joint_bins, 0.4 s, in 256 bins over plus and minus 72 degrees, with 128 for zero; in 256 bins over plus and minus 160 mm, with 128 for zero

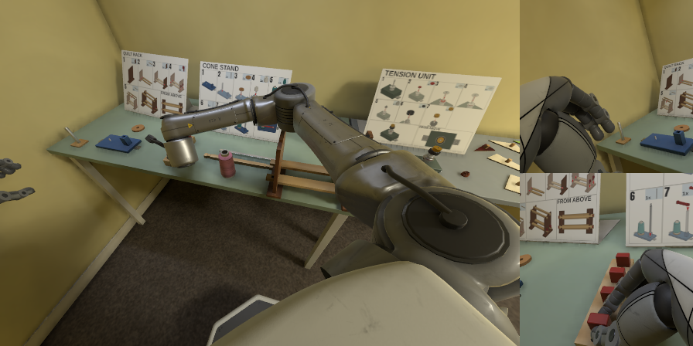R joints 79 36 -79 90 -151 69 -35, 755 -5 48, 49 51 -71, 72 -69 0, 0, tips 17 39 134, 18 63 135, 7 47 78, -11 43 70. L joints 18 55 -15 134 12 -62 73, 632 308 204, 63 -28 -73, -78 -24 -58, 45, tips 14 -20 134, 25 -81 135, 7 -81 135, -11 -82 132. Torso joints 578. Base. Head -30 47. Camera 124 -38 516, 59 -34 -73, -50 -87 0

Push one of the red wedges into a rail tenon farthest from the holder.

129 129 128 129 129 129 127 0 129 135 124 129 122 123 128 128 125 128 128 126 128 128 128 128 128 128 128 112 128 128 128 128 128 128 128 128 128 128 128 128 128 128 128 128 128 128
